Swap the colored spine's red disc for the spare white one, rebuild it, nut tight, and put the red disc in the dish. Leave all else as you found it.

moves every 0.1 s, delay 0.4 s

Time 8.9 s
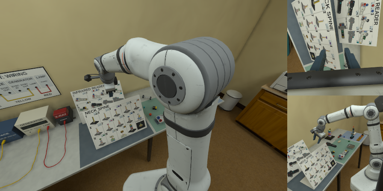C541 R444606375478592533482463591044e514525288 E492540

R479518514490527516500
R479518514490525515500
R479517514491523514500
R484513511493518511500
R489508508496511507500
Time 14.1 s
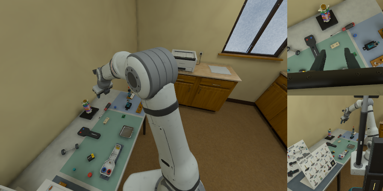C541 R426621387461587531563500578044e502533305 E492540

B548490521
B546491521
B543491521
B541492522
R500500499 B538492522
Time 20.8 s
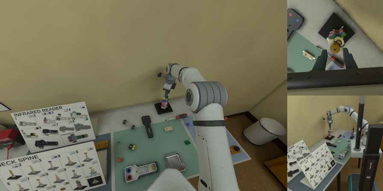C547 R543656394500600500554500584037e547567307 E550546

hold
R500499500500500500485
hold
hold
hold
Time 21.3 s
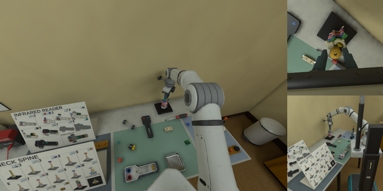C547 R543661394500600500557500582037e547568308 E550546

hold
hold
R500500499500500500494
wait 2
R500500499500475500500
R500500499500450500500
R499500500500439500500
R499499499499438500500
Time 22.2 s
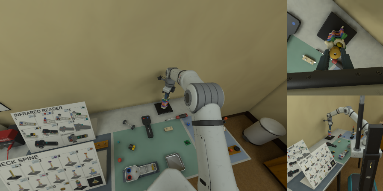C547 R543661394500600500557500582026e547568308 E550546

R499500499499438500500
R499500499499438499500
R499500498499438499500
R499500498499438499500
R499500498499438499500
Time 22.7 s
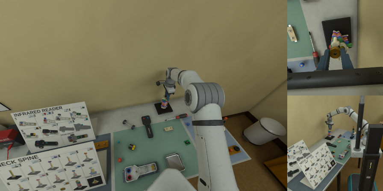C547 R543661394500600500460500592025e548568307 E550546

R499500498499438499500
R500500498499438499500
R500500498499438499500
R500500498499438499500
R501500498499438498500
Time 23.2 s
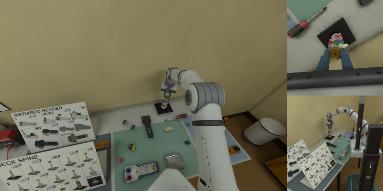C547 R543661394500600501400500504025e547568307 E550546

R501500498499439498500
R501500498499439499500
R501500498499438499500
R501500499499438499500
R501500499499438499500
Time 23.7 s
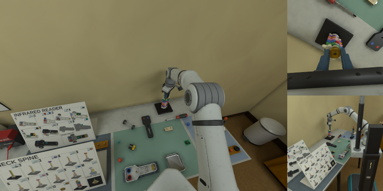C547 R543661394499600500453500412025e548568308 E550546

R501500499500438499500
R501500500500438499500
R501500500499447499510
R501500500500488500508
R501500500500533500500
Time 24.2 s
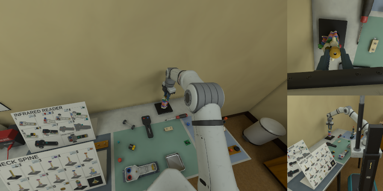C547 R543661394500600500559500419025e547568308 E550546

R500500500500557500500
R499500500500562500500
R500500500500562500500
R500499500500561500500
R500499500500561500500
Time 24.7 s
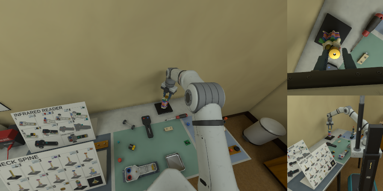C547 R543661394500600500558500419033e547568308 E550546

R500500500500562500500
R500500500501562500500
R500500500501562500500
R500499499500561500500
R500500500500561501500
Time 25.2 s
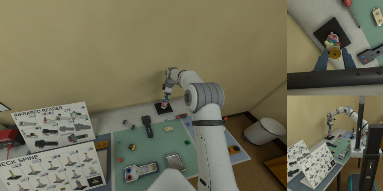C547 R543661394500600500452500412033e547568308 E550546

R500500500501562501500
R500500500501562500500
R500499500500561500500
R500500500500561501500
R500500500500562501500
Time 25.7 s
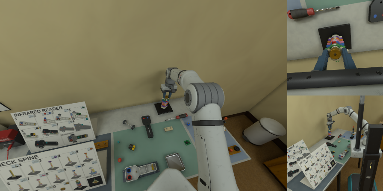C547 R543661394500600500400500506033e547568308 E550546

R500500499500562500500
R500500500501561500500
R500500500501561500500
R500499500501562500500
R500499500500554500489
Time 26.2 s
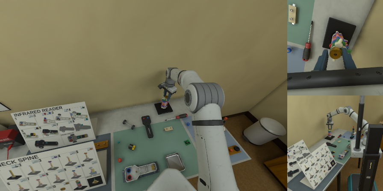C547 R543661394500600500462500592033e547568308 E550546

R500500500500512500500
R500500500500466500500
R500500499500443500500
R499499499499439500500
R499499499499438500500
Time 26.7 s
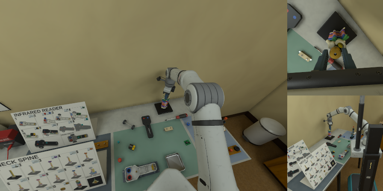C547 R543661394500600500543500590033e547568308 E550546

R499499499499438500495
R499499499499438500500
R500499499499439500500
R500499499500439500500
R500499499500438499500
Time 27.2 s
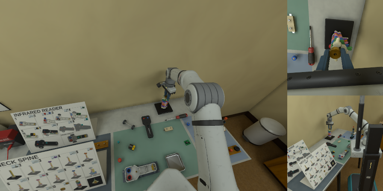C547 R543661394500600500440500580026e547568308 E550546

R500499499500438499500
R500499499499438499500
R500499499499439499500
R500500499499439499500
R500500499500438499500
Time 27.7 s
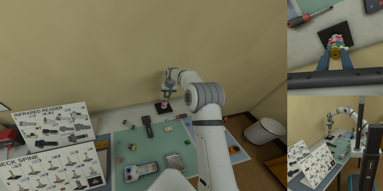C547 R543661394500600500402500481025e547568307 E550546

R500500499500438499500
R500500499500438499500
R500500499500438499500
R500500499499439499500
R500500499499439499500
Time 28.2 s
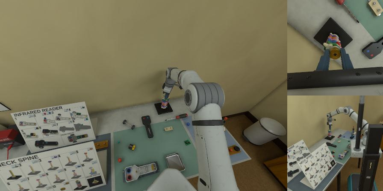C547 R543661394500600500485500401025e547568308 E550546

R500500499499438499500
R500500499499442500500
R500500499499463500500
hold
R500500499500498500500
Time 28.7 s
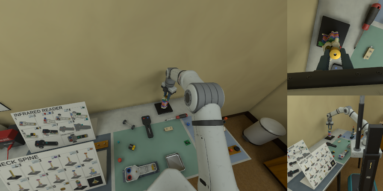C547 R543661394500600500582500443025e547568308 E550546

hold
hold
R500499499500525500510
R500499499500550500508
R500499500500561500500
R500499500500562500500
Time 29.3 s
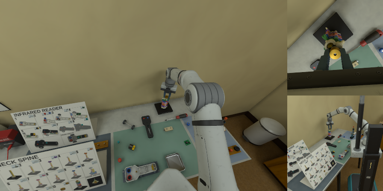C547 R543661394500600500593500463025e547568308 E550546

R500500500501562500500
R500500500501561500500
R500500500500561500500
R500500500500562501500
R500500500501562500500
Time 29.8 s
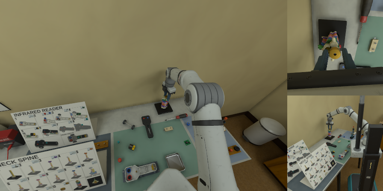C547 R543661394500600500516500401033e547568308 E550546

R500499500501561500500
R500499500500561500500
R500500500500562501500
R500500500501562501500
R500500499501561500500
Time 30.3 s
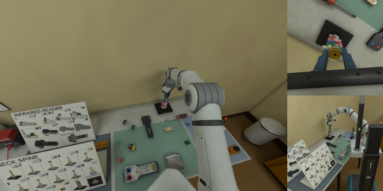C547 R543661394500600500419500442033e547568308 E550546

R500499500500561500500
R500500500500562501500
R500500500501562501500
R500500499501561500500
R500499500500561500500
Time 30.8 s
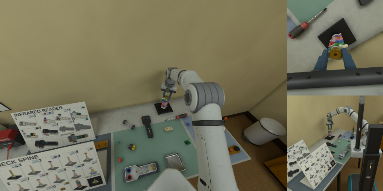C547 R543661394500600500412500548033e547568308 E550546

R500500500500562500500
R500500500501562500500
R500500500501553500489
R500499500500512501500
R500500500500467500500
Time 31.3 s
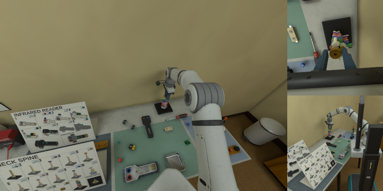C547 R543661394500600500505500600033e547568308 E550546

R500500500500443500500
R500500500500438500500
R500500500499438500500
R500500499499438499494
R500500499500438499500
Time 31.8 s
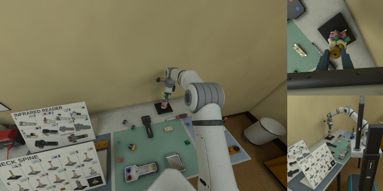C547 R543661394500600500504500600026e547568308 E550546

R500500499500439499500
R500500499499439499500
R500500499499438499500
R500500499499438499500
R500500499499438499500
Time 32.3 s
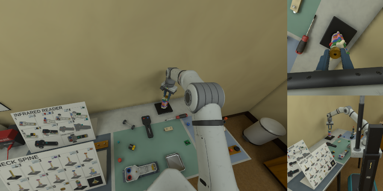C547 R543661394500600501412500547026e547568307 E550546

R500500499499439499500
R500500499499439499500
R500500499500438499500
R501500499500438499500
R501500499500438499500
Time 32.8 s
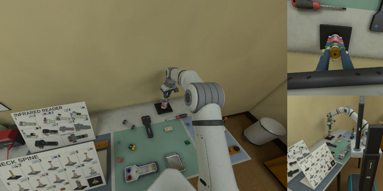C547 R543661394499600500419500441026e547568308 E550546

R501500499499439499500
R501500500499439499500
R501500500500438499500
R501500500500438500500
R500500500499447500510
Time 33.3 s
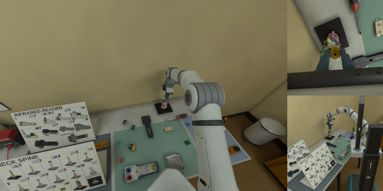C547 R543661394500600500529500404026e547568308 E550546

R500500500500488500508
R500500500500533500500
R500500499500557500500
R500500500500562500500
R500500500501562500500
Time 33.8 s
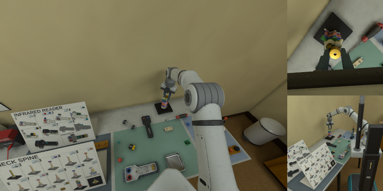C547 R543661394500600500585500448036e547568308 E550546

R500499500501561500500
R500499500500561500500
R500500500500562500500
R500500500500562500500
R500499500501561500500
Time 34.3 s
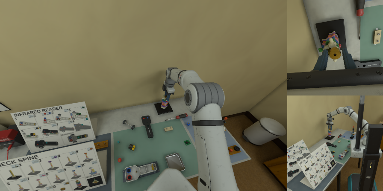C547 R543661394500600500495500400034e547568308 E550546

R500499500501561501500
R500500499500562501500
R500500500500562500500
R500500500500561500500
R500500500501561500500
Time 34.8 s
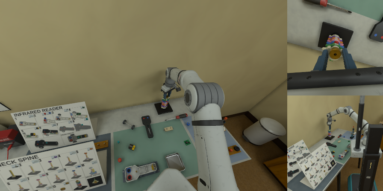C547 R543661394500600500404500472034e547568308 E550546

R500500499501562500500
R500500500501562501500
R500500500501561501500
R500499500500561501500
R500499500500562500500
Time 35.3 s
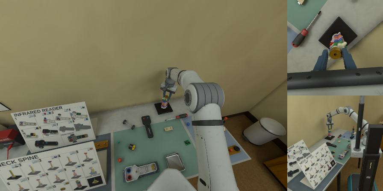C547 R543661394500600500425500567034e547568308 E550546

R500500500500562500500
R500500500501557500500
R500500500501537500500
hold
hold
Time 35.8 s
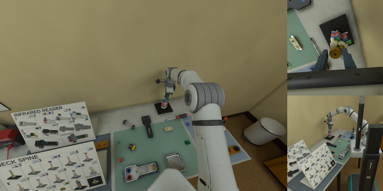C547 R543661394500600500538500593034e547568308 E550546

hold
R500499500500475500488
R500498500499450500500
R500499500499439500500
R500500499499439500500
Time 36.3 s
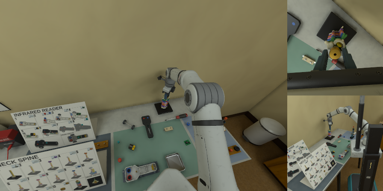C547 R543661394500600500557500582034e547568308 E550546

R500500500500439500500
R500500500500438500500
R500500500499438499494
R500500499499438499500
R500500499499439499500
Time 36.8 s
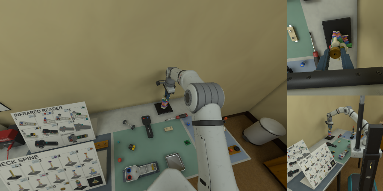C547 R543661394500600500460500592026e547568308 E550546

R500500499499439500500
R500500499499438499500
R500500499499438499500
R500500500500438499500
R500500500500438500500
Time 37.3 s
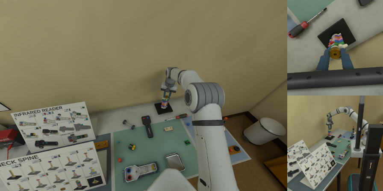C547 R543661394500600500400500504026e547568308 E550546

R500500500499439500500
R500500500499439499500
R500500500500438499500
R500500500500438500500
R500500500500439500500
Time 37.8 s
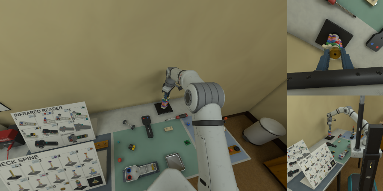C547 R543661394500600500453500412026e547568308 E550546

R500500500500439500500
R500500500500438500500
R500501500500446499510
R500501500500488500508
R500501500500533500500
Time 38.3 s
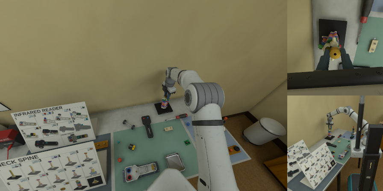C547 R543661394500600500559500419026e547568308 E550546

R500501500500557500500
R500499500500562500500
R500499499500562500500
R500500499500562500500
R500500500501561500500
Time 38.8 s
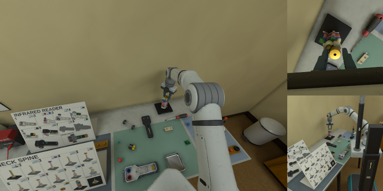C547 R543661394500600500558500419034e547568308 E550546

R500499500501561500500
R500499500501562501500
R500500500500562501500
R500500500500561500500
R500500500500561500500
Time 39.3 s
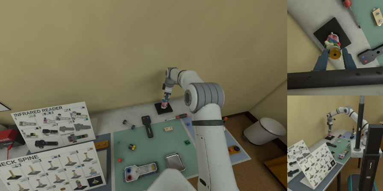C547 R543661394500600500452500412034e547568308 E550546

R500499500501562500500
R500499500501562501500
R500500500500561501500
R500500499500561500500
R500500500500562500500
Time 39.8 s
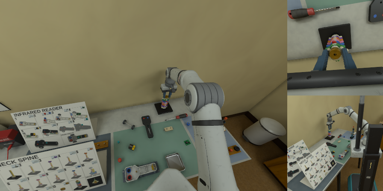C547 R543661394500600500400500506034e547568308 E550546

R500500500501562500500
R500500500501562500500
R500500499501561500500
R500499500501561501500
R500499500500553501488
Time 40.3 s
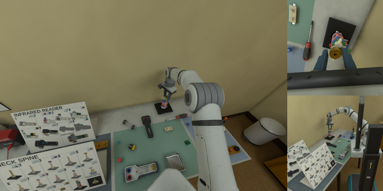C547 R543661394500600500462500592034e547568308 E550546

R500500500500512500500
R500500500500467500500
R500500500500443500500
R500500500500438500500
R500500500500438499494
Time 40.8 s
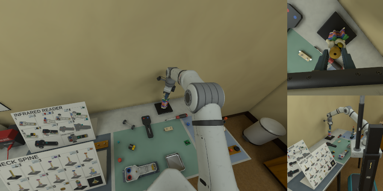C547 R543661394500600500543500590026e547568308 E550546

R500500499500439499500
R500500499499439499500
R500500499499438499500
R500500499499438499500
R500500499499438499500
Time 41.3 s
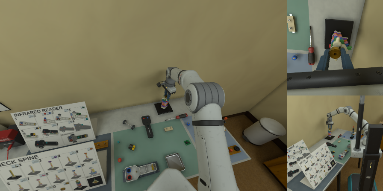C547 R543661394500600501441499581026e547567307 E550546

R500501499499438499500
R500501499499439499500
R500501499499439499500
R500501499499438499500
R501501499500438499500
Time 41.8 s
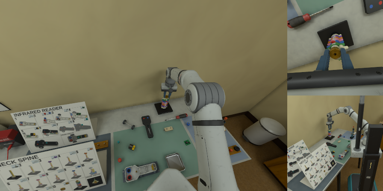C547 R543661394500600500402500481026e547568307 E550546

R501501499500438499500
R501501499499439499500
R501501499499439499500
R501501499499438499500
R501501500499438500500
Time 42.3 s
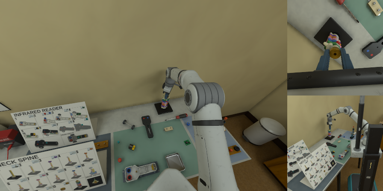C547 R543660394500600500474500403026e548568307 E550546

R501501500499438500500
R501501500500443499500
R501501500500463499500
hold
hold
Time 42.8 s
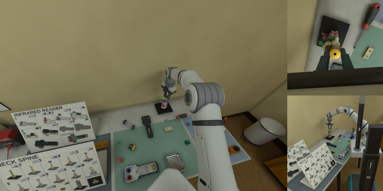C547 R543660394500600500582500443026e548568308 E550546

R500501500500500500500
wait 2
R500501500500525500510
R500501500500550500508
R500501500500562500500
R500500500501563500500
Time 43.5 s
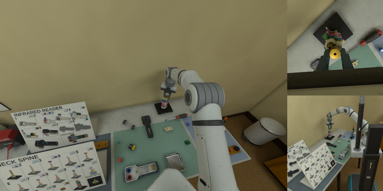C547 R543660394500600500593500463026e547568308 E550546

R500499500501562500500
R500499500500561500500
R500500500500561500500
R500500500500562500500
R500499500501562500500
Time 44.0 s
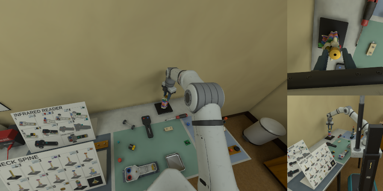C547 R543661394500600500517500401034e547568308 E550546

R500499500501562501500
R500500499501561501500
R500500500500561500500
R500500500500562500500
R500500500500562500500
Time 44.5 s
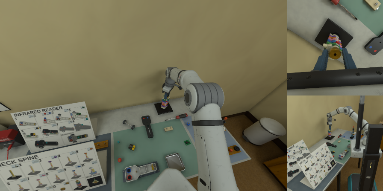C547 R543661394500600500425500433034e547568308 E550546

R500500499501561501500
R500500500501561501500
R500500500500562500500
R500499500500562500500
R500499500501561500500
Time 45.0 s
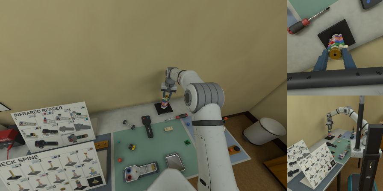C547 R543661394500600500412500548034e547568308 E550546

R500499500501561500500
R500500500501562501500
R500501500500554501488
R500500499500512500500
R500500500500466500500
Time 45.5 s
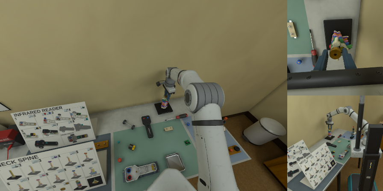C547 R543661394500600500494500600034e547568308 E550546

R500499500500443500500
R500499500500438500500
R500499500500438499495
R500500499500438499500
R500500499499439499500
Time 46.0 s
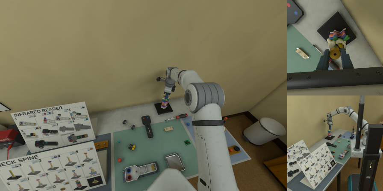C547 R543661394500600500515500599026e548568308 E550546

R500500499499439500500
R500500499499438500500
R500500499499438499500
R500500499499438499500
R500500499499438499500
